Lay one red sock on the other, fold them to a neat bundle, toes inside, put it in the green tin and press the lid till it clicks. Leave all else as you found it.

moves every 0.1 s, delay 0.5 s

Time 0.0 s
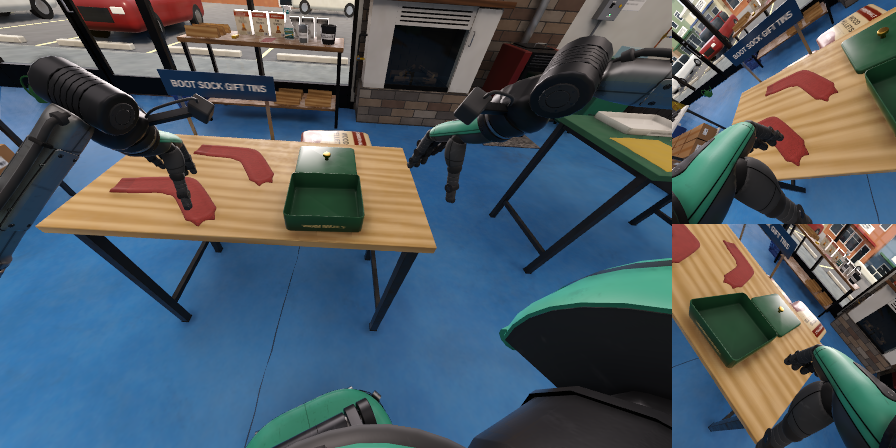C547 R551560340500600499463501593096t515488623i521606624m504606625r487607622l472604602e621503259 L430569340500600499537499407096t515512623i521394624m504394625r487393622l472396602e404562251

hold
B501502499
B505507495
B510513490
B515520485
B520527480
B526534475
B530540470
B534545466
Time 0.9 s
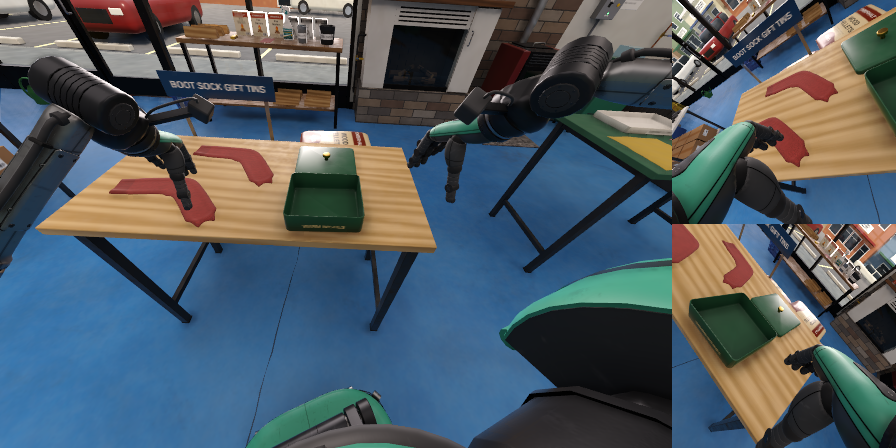C547 R550560341500600500463500593096t515488623i521606624m504606625r487607622l472604602e620503259 L430569340500600500537500407096t515512623i521394624m504394625r487393622l472396602e403562251

B538549463
B541552460
B544556458
B546558456
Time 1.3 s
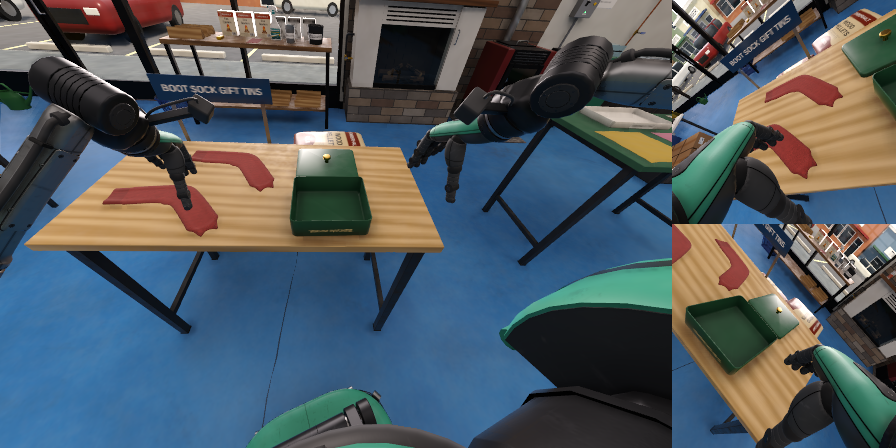C547 R551560341500600499463501593096t515488623i521606624m504606625r487607622l472604602e620503259 L430569340500600500537500407096t515512623i521394624m504394625r487393622l472396602e403562251

B547560455
B547560454
B547561454
B547559455
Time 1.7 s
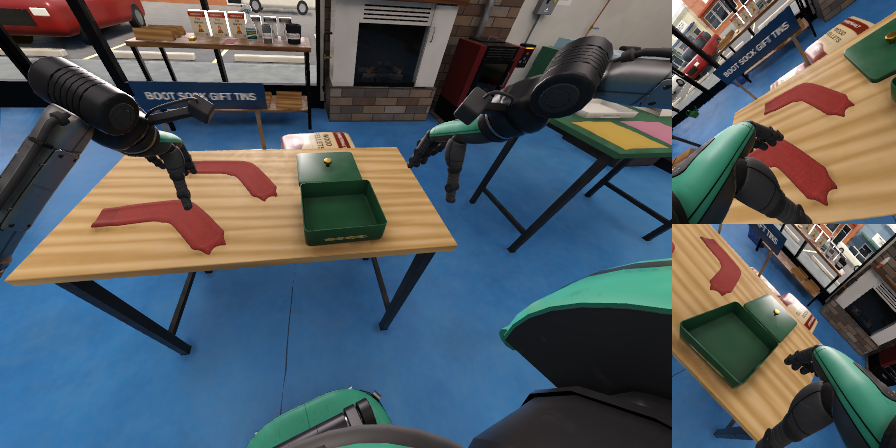C547 R551560341500600499463501593096t515488623i521606624m504606625r487607622l472604602e621503259 L430569340500600500537500407096t515512623i521394624m504394625r487393622l472396602e404562251

B545558456
B543555458
B540552461
B537547464
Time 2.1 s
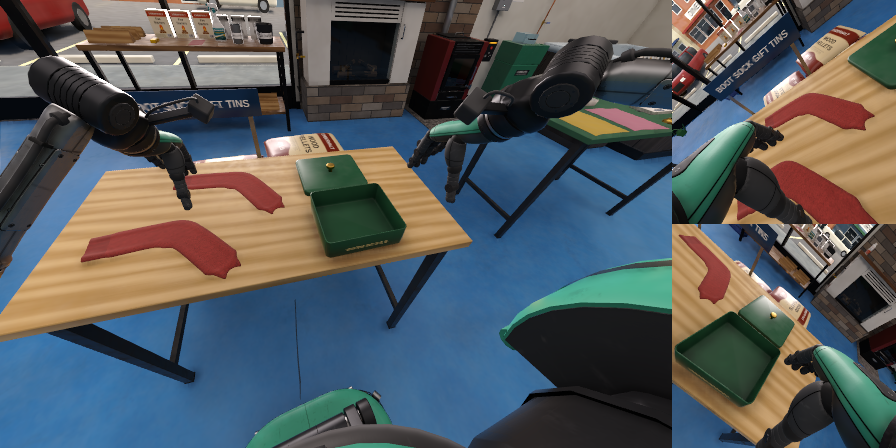C547 R551560341500600500463501593096t515488623i521606624m504606625r487607622l472604602e621503259 L430569340500600500537500407096t515512623i521394624m504394625r487393622l472396602e404562251

B533543468
B528537472
B523531477
B518525481
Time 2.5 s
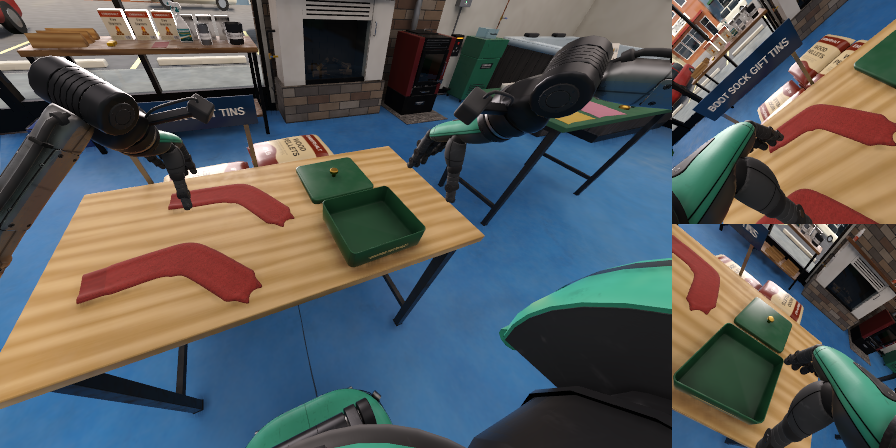C547 R551560340501600499463501593096t515488623i521606624m504606625r487607622l472604602e621503259 L430570340500600499537499407096t515512623i521394624m504394625r487393622l472396602e404562251

B514519486
B509511492
hold
hold
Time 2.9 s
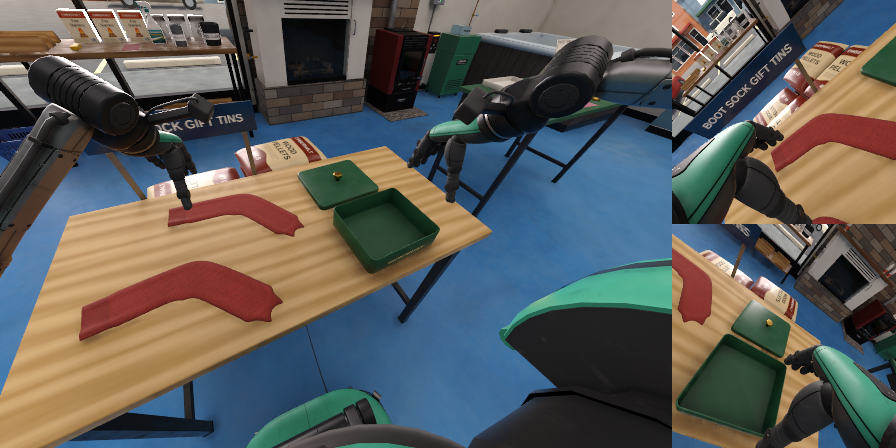C547 R551560340501600499463501593096t515488623i521606624m504606625r487607622l472604602e622502258 L430570340500600499537499407096t515512623i521394624m504394625r487393622l472396602e405562251

hold
hold
hold
hold
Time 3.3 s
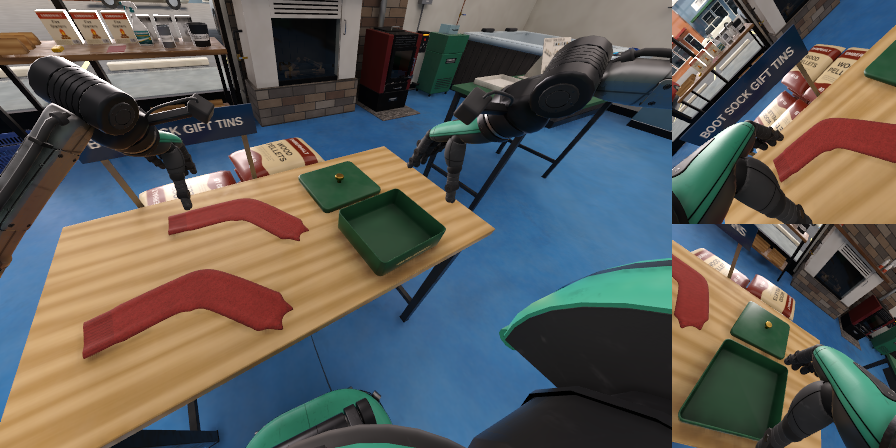C547 R551560340501600499463501593096t515488623i521606624m504606625r487607622l472604602e622502258 L430570340500600499537499407096t515512623i521394624m504394625r487393622l472396602e405562251

L500500500
hold
hold
hold
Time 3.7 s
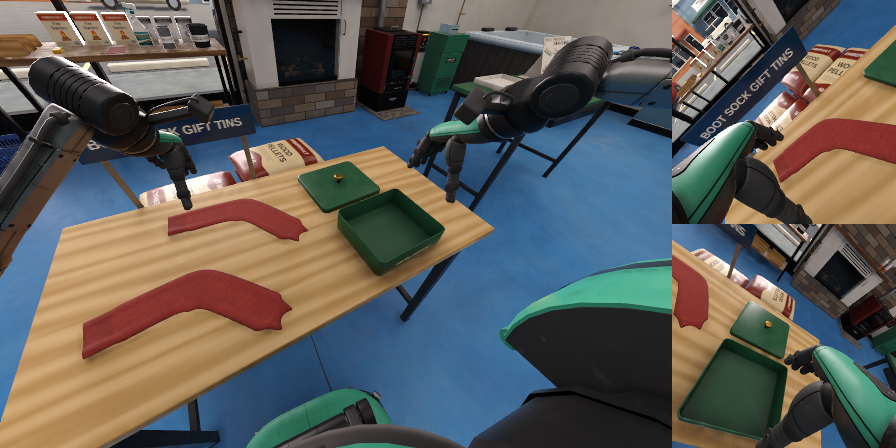C547 R551560341500600499463501593096t515488623i521606624m504606625r487607622l472604602e621503259 L430569340500600500537500407096t515512623i521394624m504394625r487393622l472396602e404562251

R479508502500495500500t500501500i500499500m500499500r500499500l500499500 L490506504500506500500t500499500i500501500m500501500r500501500l500501500
R459515505500490500500t500506501i500494501m500493500r500493500l500495503 L481511507501511500500t500494501i500506501m500507500r500507500l500505503
R454518506500489500500t500512501i500489501m500488500r500488500l500492504 L479513509501512500500t500489501i500511501m500512500r500512500l500508504
R464514505501491500500t500515501i500486501m500488500r500488500 L483511507501510500500t500485501i500514501m500512500r500512500
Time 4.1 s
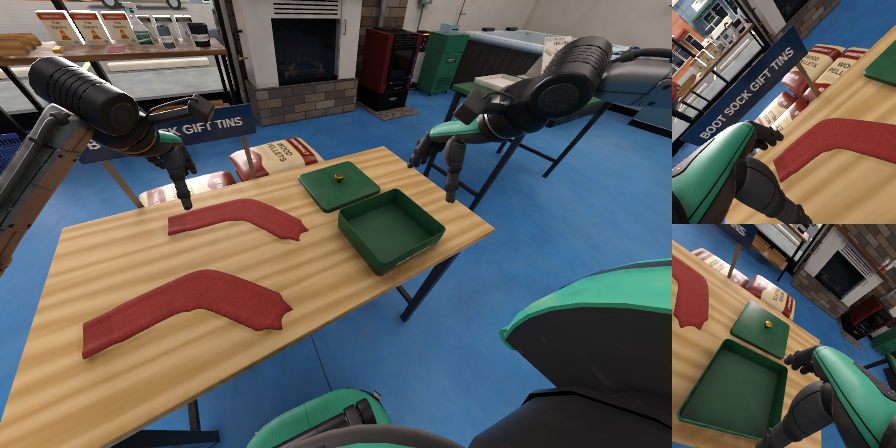C547 R551560341500600499463501593096t515488623i521606624m504606625r487607622l472604602e621503259 L430569340500600499537499407096t515512623i521394624m504394625r487393622l472396602e404562251

R472511504501493501500t500513500i500488500m500488500r500488500l501493503 L486508506501509500500t500487500i500512500m500512500r500512500l501507503
R470512503501492501500t500512500i500489500m500488500r500488500l501493503e480582534 L486508505501510500500t500488500i500511500m500512500r500512500l501507503
R460516505501490501500t500513500i500489500m500488500r500488500l500489502e467578536 L482511507501512500500t500487500i500511500m500512500r500512500l500511503
R449518506501487500500t500513500i500488500m500488500r500488500l500486501 L477514509501514500500t500487500i500512500m500512500r500512500l500514501
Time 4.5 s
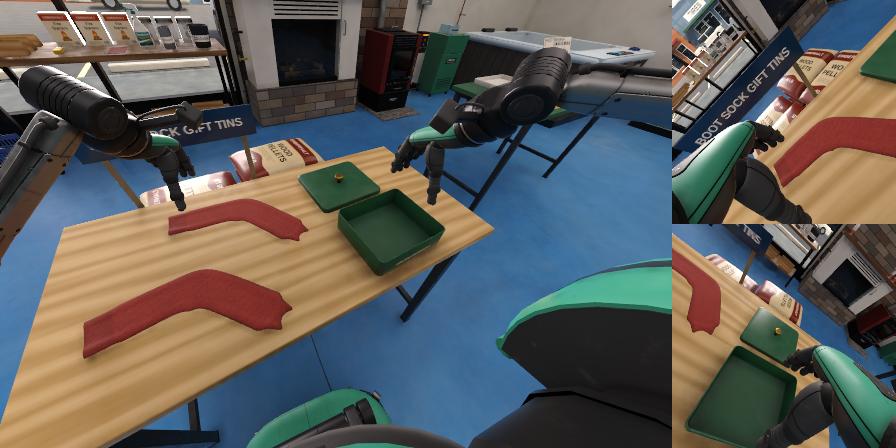C547 R539565342501600499454501589090t515494624i521599625m504599625r488599622l472600605e621514272 L425573342500600500526500403090t515506624i521401625m504401625r488400622l472400605e402563248

R444520506501486500500t500506500i500493500r500493500l500491500 L474516510501515500500t500494500i500507500l500509500
R444520506501487500500t500506499m500498499r500495500l500493500 L475515510501515500500t500494499m500502499r500506500l500507499
R446521506501487501500t500498500i500498500m500499500r500499500l500498500 L476514509501515500500t500502500i500502500m500501500r500501500l500501500
R447520506501487501500t500502500i500496500m500496500r500496500l500496500 L477514509501515500500t500498500i500504500m500504500r500503500l500504500
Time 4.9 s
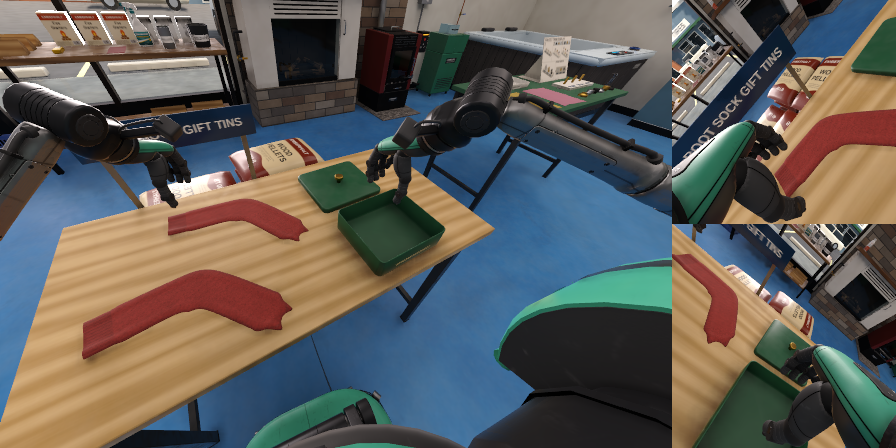C547 R525570344499600500444499583057t515511624i521583626m504584625r488584622l473589609e612545286 L418577345500600501512501401058t515489624i521417626m504416625r488416622l473411609e399563246

R448520506501487501500t501508499i500494499m500497500r500497500l500497500 L477515510502516500500t500493499i500505499m500502500
R447521507501487502500t500500501i500498500m500499500r500499500l500499500 L478516510502515500500t500499500i500502500r500501500l500501500
R448522507501487502500t500503500i500497500m500499500r500499500l500499500 L480519508501513500500t500497500i500503500m500501500r500501500l500501500
R453523506501488502500t499498500i500501500m500498500 L483522506500510500500t501487497i500508498m500505499
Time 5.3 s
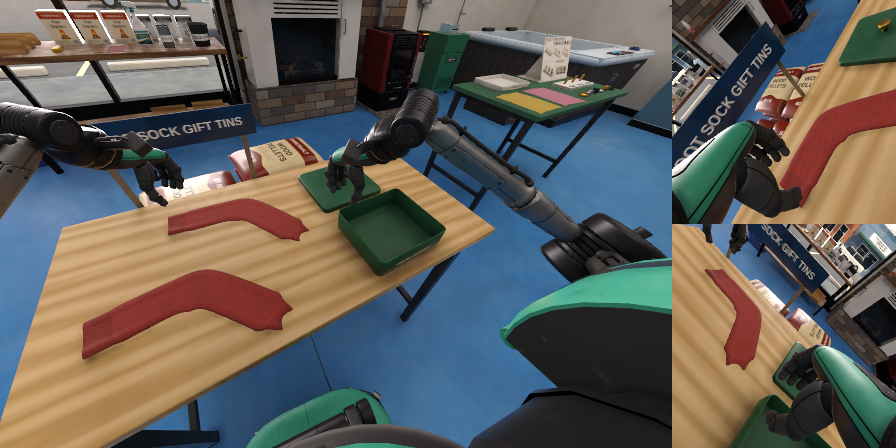C547 R504578346499600501430499571042t515519624i521576626m504577625r488576622l472578609e594561298 L409583348500600501491501400042t515481624i521424626m504423625r488425622l473422609e399562245

R463528504501490501500 L488526505501508500500t500501500i500499500m500499500
R475535504501494501500t500499500 L492529503501505500500t499504501m500500501
R488542503 L496533501
R497540501 L499530500m500501500
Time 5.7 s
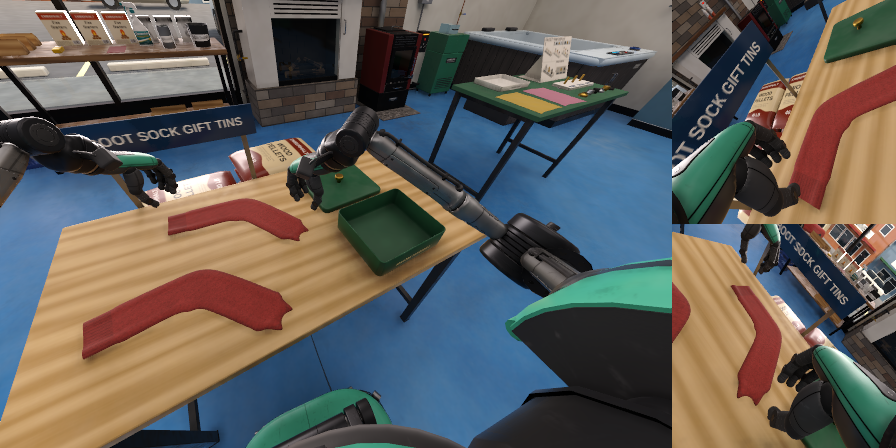C547 R482587348498600501418498557036t515521625i521571625m504574625r488574622l472576609e577567304 L400590352501600503470503405037t515479624i521429625m504426625r488426622l473424609e400560248

R501524500 L500518500t500501500
R502508500500500501500
hold
hold
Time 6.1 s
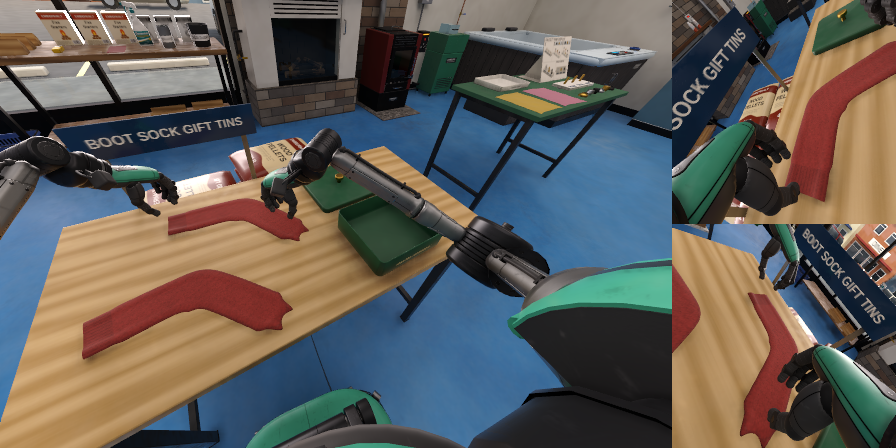C547 R470600350498600502412498548036t515521624i521572625m504572625r488573622l472575609e568571304 L396601354502600503463504407036t515478624i521428625m504427626r488427622l473425609e403561250

R502510498 L504510500
R504520497500499500500 L507519500500499501500
R504523498 L507522500
R503517500 L503516500500499500500
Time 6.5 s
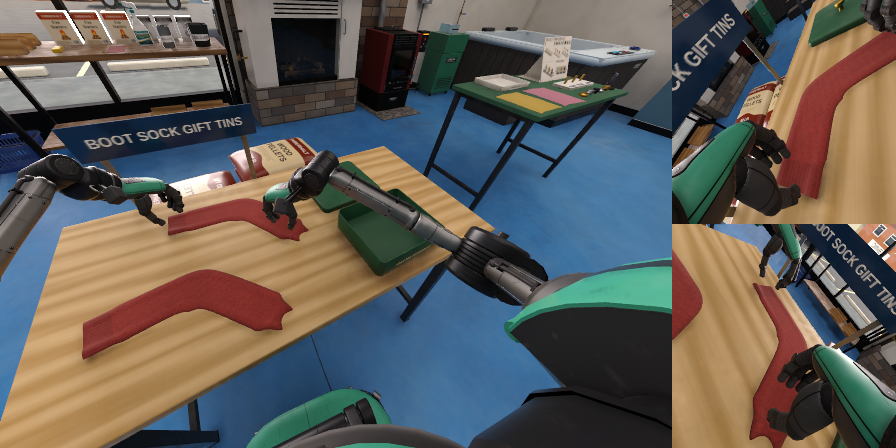C547 R471606350497600502412497548036t515521624i521572625m504572625r488573622l472575609e568573302 L396606354502600503463504407036t515479624i521428625m504427625r488427622l473425609e404563250

R501514500 L501514500
R500512499 L500513500
R500508500
L500511500t501499500
